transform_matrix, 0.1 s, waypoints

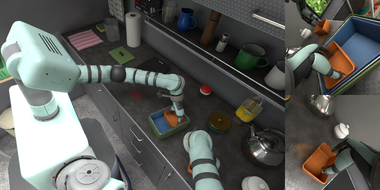R 475 -353 74, -5 7 -100, 56 -82 -9, 36, tips 13 6 105, 13 73 105, 5 37 63. L 531 -98 41, 0 9 -100, 9 99 9, 43, tips 15 -2 105, 17 -78 106, 5 -37 62. Camera 142 -368 768, 35 52 -78, 85 -53 2
right matrix: 0.824 0.564 -0.051 0.475 0.566 -0.821 0.068 -0.353 -0.004 -0.085 -0.996 0.074; gripper: 0.036; thumb: 0.013 0.006 0.105; index: 0.013 0.073 0.105; middle: 0.005 0.037 0.063
left matrix: -0.996 0.087 0.001 0.531 0.087 0.992 0.086 -0.098 0.006 0.086 -0.996 0.041; gripper: 0.043; thumb: 0.015 -0.002 0.105; index: 0.017 -0.078 0.106; middle: 0.005 -0.037 0.062

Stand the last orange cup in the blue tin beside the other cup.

right matrix: 0.817 0.575 -0.049 0.476 0.577 -0.814 0.063 -0.353 -0.004 -0.080 -0.997 0.036
left matrix: -0.996 0.088 0.001 0.531 0.088 0.992 0.089 -0.098 0.007 0.088 -0.996 0.040; gripper: 0.062; thumb: 0.014 0.012 0.102; index: 0.017 -0.088 0.104
